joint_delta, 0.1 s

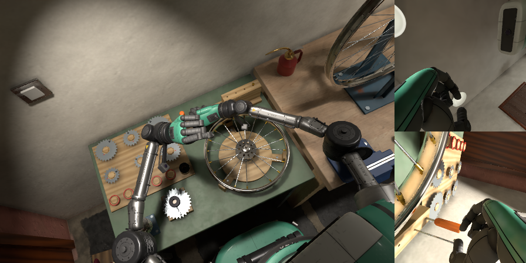R joints 76 20 -89 58 -42 23 44, 678 41 147, 82 30 -50, -34 94 0, 6, tips 18 31 107, 18 62 108, 6 44 74, -10 40 66, -21 39 59. L joints 76 36 -71 75 21 89 68, 429 47 469, -38 -92 5, 33 -18 -93, 6, tips 18 -32 106, 18 -62 108, 6 -43 74, -10 -40 66, -21 -39 60. Torso joints 330. Base. Camera 143 137 1181, 40 -6 -91, -40 -91 -11

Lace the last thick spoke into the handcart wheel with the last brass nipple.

R495488508479502509489501t500500500i500500500m500500500r500500499l500500500 L500500500500500500500501t500500500i500501500m500500500r500500499l500500500
